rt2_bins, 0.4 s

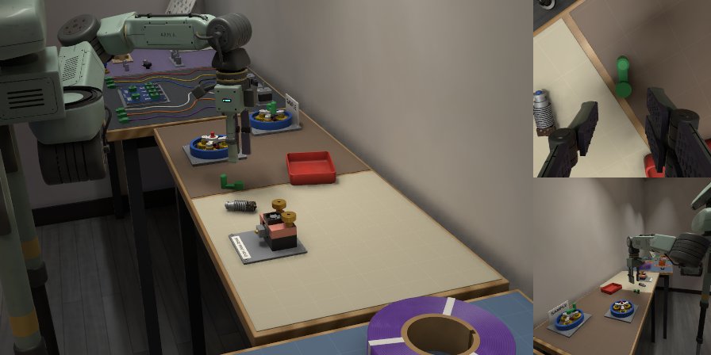R 551 90 89, 0 0 -100, 52 86 0, 42. Base. Camera 248 -1211 592, 25 89 -39, 96 -29 -4

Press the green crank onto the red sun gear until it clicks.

0 129 129 93 128 128 135 192 128 128 128
